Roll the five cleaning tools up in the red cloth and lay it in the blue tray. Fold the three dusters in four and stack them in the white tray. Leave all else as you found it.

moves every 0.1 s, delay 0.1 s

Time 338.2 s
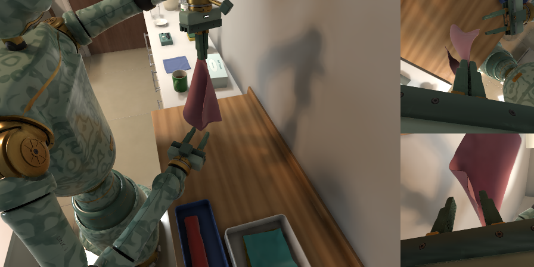C550 R497644378543494590410501543039e433647268 L498593406505598478419491442002e450571465

R503499510500500500497
R503499511500500500494
R503498511
R503498511
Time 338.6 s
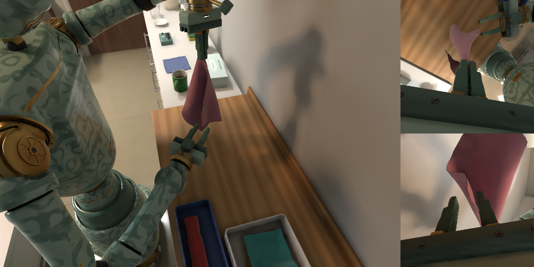C550 R498644382543494590410500543030e438647270 L498593406505598478419491441002e450571465

R502498510
R502499508
R501499505
hold
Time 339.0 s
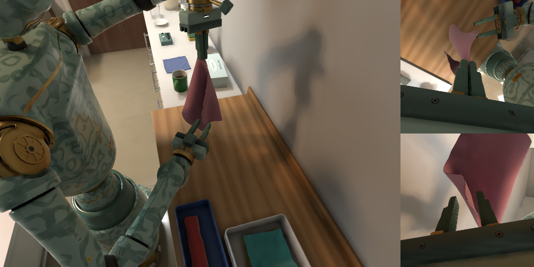C550 R500643387543494590410500543030e443645272 L498593406505598478419491441002e450571465

hold
R499500499500500500492
hold
hold
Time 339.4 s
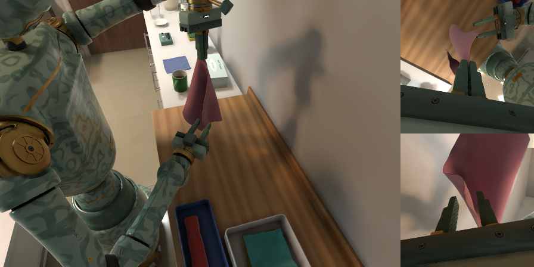C550 R500643387543494590410500543030e443645273 L498593406505598478419491442002e450571465

hold
hold
hold
R500499500500500500493
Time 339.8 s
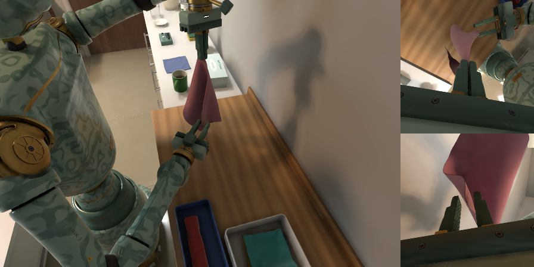C550 R500643387543494590410500543022e443645273 L498593406504598478419491442002e450571465

hold
hold
R499500500500500500493
hold
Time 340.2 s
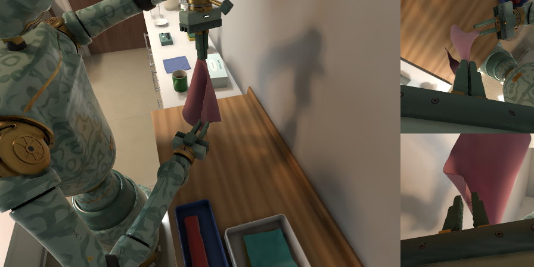C550 R500643387543494590410500543007e443645273 L498593406504598478419491441002e450571465

R499500500500500500493
hold
R500499500
hold
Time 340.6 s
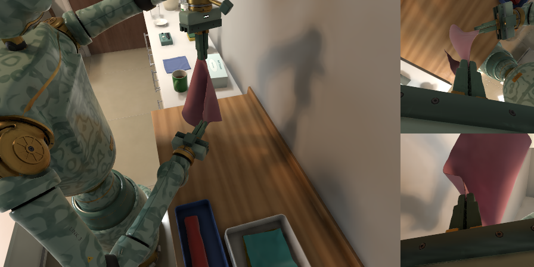C550 R500643387543494590410500543002e443645273 L498593406505598478419491441002e450571465

hold
hold
hold
hold
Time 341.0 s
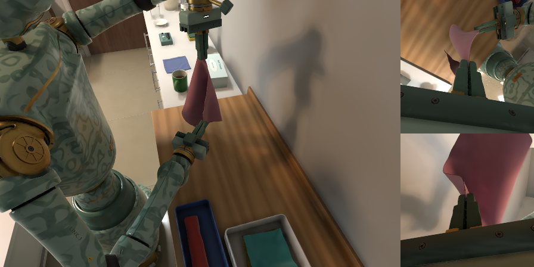C550 R500643387543494590410500543002e443645273 L498593406505598478419491442002e450571465

hold
hold
hold
hold
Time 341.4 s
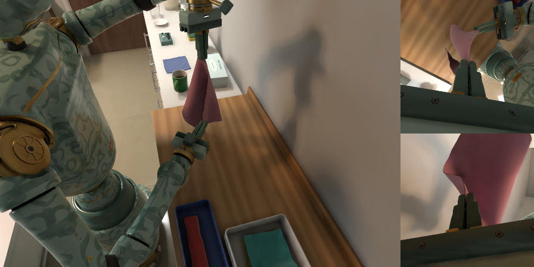C550 R500643387543494590410500543002e443645273 L498593406505598478419491442002e450571465

hold
hold
R497497497498497500500 L496499502499501499500
R495493494496494500500 L493499503497501498500
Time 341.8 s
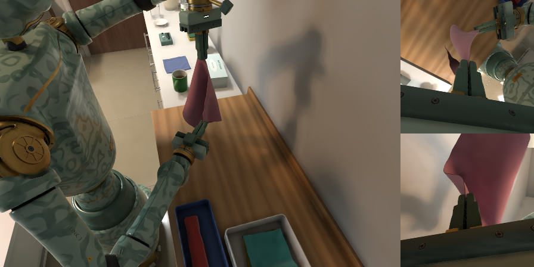C550 R499643386542494590409500542002e443645273 L498593406505597478419491442002e450571465

R494491493496493500500 L491499504496502497500
R494491493495493501500 L490499504496503497500
R494490492494492501500 L490500503496503497500
R493490491494492501500 L490500503495502497500
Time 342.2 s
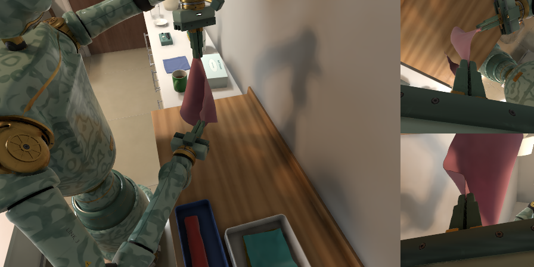C550 R497639383533502594406502533002e449635266 L494593407508596472417491445002e448574471

R492489490493492501500 L489501504495503497500
R492487490492491500500 L488501505494504497500
R491487490492490500500 L487502504494504497500
R490487490491490501500 L486503504494503496500
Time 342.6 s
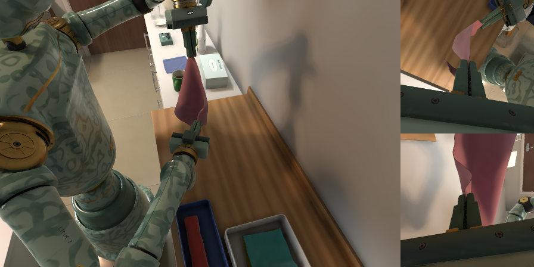C550 R494635379521512597402504521002e454620260 L489594409512593464414491449002e444579477

R489486488489491501500 L484504504493504495500
R489486488488491500500 L483505504492505495500
R488486489488491500500 L483507504492505496500
R488487489488492500500 L484509503492504496500
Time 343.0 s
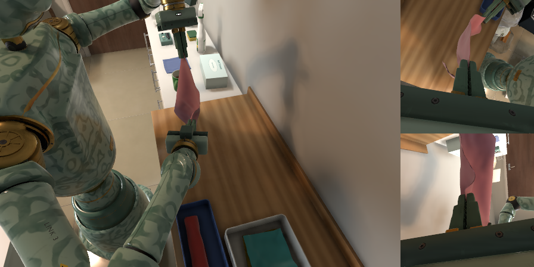C550 R489629374508528596400505507002e456604256 L482596411516587453411493456002e439587485

R488488489487493500500 L484510503492504495500
R488489489486493499500 L483512502492505495500
R487490490486494499500 L484514502493505495500
R488492491487495499500 L485514502493504495500
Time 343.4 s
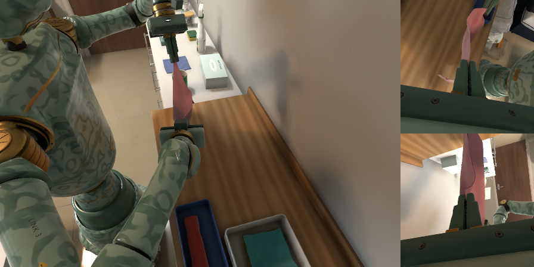C550 R484624369499546589400506496002e456593254 L476601412519579442407495462002e432598492

R489493492487496499500 L485514501493504496500e481528508
R489494494487496498500 L486515500493504496500
R490495494488497498500 L487515500493504496500
R490495494489498498500 L488514500494504497500
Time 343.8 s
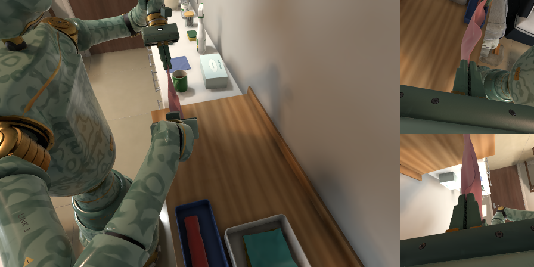C550 R479621365496563578401506489002e456585255 L470608413521571433405498468002e423609496

R490495495490499498500 L489513499495504497500
R492496496490499498500 L490513499495503497500
R492497497491499498500e503480508 L491512499496502497500
R492497498492499499500e500473506 L492511499496502497500
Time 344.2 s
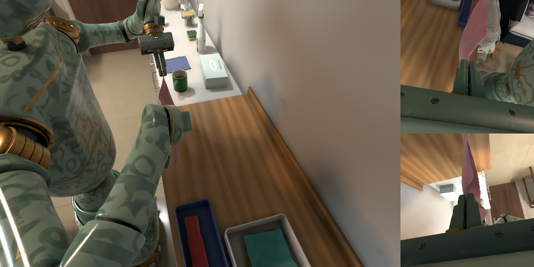C550 R475619363497574567401507487002e457580256 L465614413521565427404501473002e414618498

R493497498493500499500e498468508 L492510499496503498500
R494497497493500498500e496468508 L493509499497502498500
Re497480506 L496505499
hold
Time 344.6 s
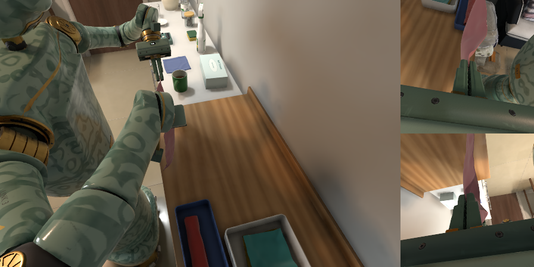C550 R472618362498581559401508486002e456567260 L462618413521560423403503475002e408623498

hold
hold
hold
hold
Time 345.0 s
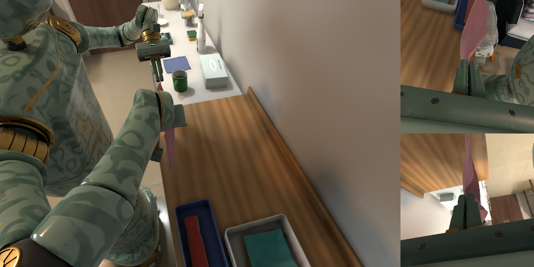C550 R472618362498581559401508486002e456565260 L462618412521560423403503475002e407624498

hold
L499500501
L499500502
L499499502499501500500
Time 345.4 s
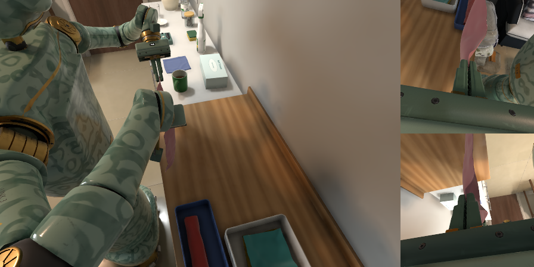C550 R472618362498581559401508486002e456565260 L462618413521560423403503475002e407624499

L499499502
L499500503500500500500
L499500503
L499500503
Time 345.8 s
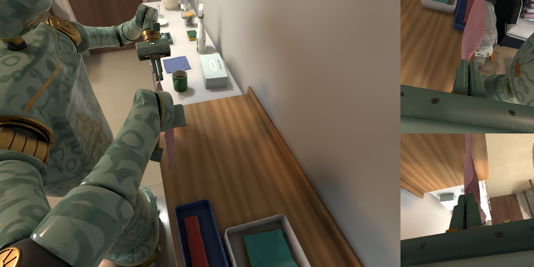C550 R472618362498581559401508486002e456565260 L462618414521560423403503476002e406624499

L499500503
L499499502
L499499502
L499500503
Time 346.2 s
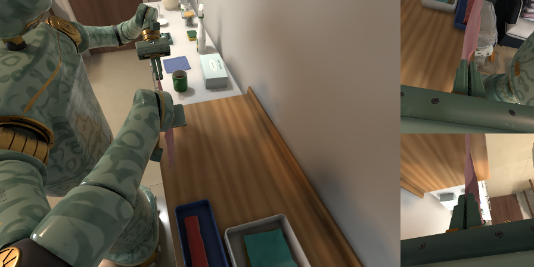C550 R472618362498581559401508486002e456565260 L462618415521560423403503476002e405623500

L499500503
L499500503
L499500503
L499500503
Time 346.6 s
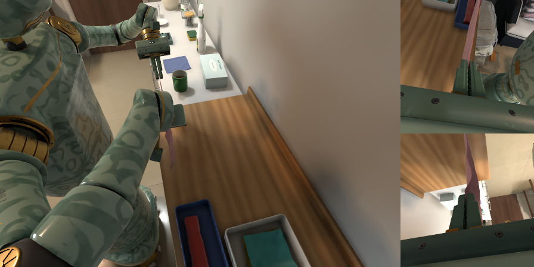C550 R472618362498581559401508486002e456565260 L461618416521560423403503476002e403623500

L500499499
L500499498
hold
hold
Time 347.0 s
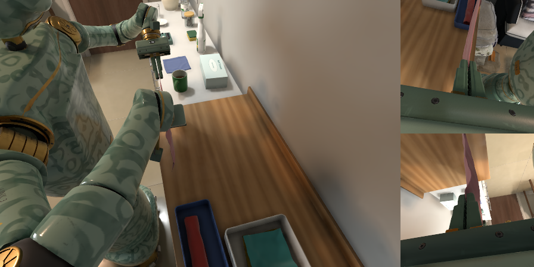C550 R472618362498581559401508486002e456565260 L462618416521560423403503476002e403623500

hold
hold
hold
hold
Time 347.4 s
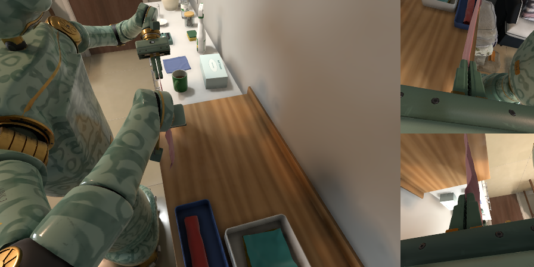C550 R472618362498581559401508486002e456565260 L461618416521560423403503476002e403623500

hold
hold
hold
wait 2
R500501500 L499501500
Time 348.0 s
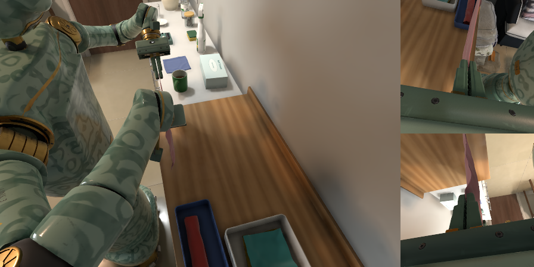C550 R472618362498581559401508486002e456565260 L461618416521560423403503476002e403623500

R500507500 L500507500
R501513500 L502513500
R503515500 L503515500
R504514501 L504515500
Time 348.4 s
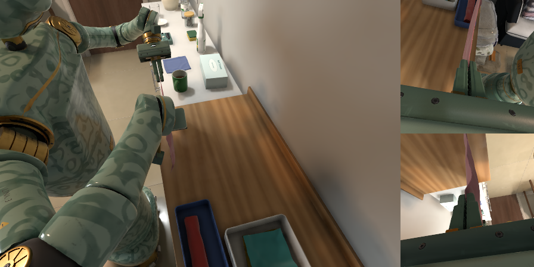C550 R473622362498581559401508486002e457567260 L462622416521560423403503476002e402624500

R505514501 L505514501
R506514501 L506513501
R508512501 L508512501
R510510502 L510510502
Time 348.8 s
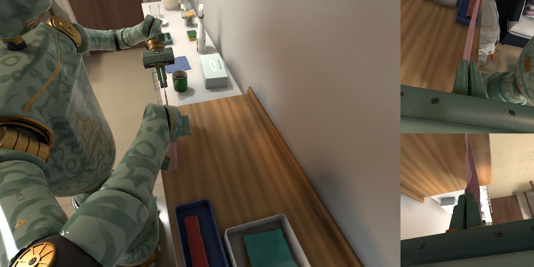C550 R476629363498581559401508486002e459569262 L465629417521560423403503476002e401628498

R512508502500500499500 L511508503501500499500
R513506503499500498500 L512507503502501498500
R514505503499499498500 L514505503502501498500
R515504503 L516504503502501499500
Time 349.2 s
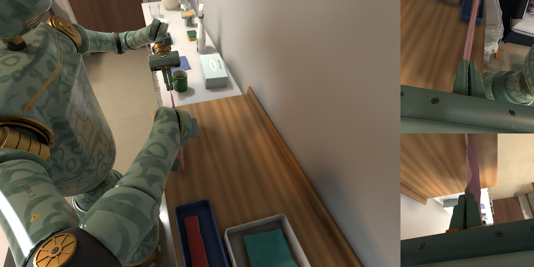C550 R481632364499581558402509485002e462571264 L470632418521561423403505477002e403630496

R516504503499499499500 L517504503502501499500
R517504503499499498500 L517504504502501498500
R517505504499499497500 L516505504503502497500
R517505504498499496500 L517506504504503496500
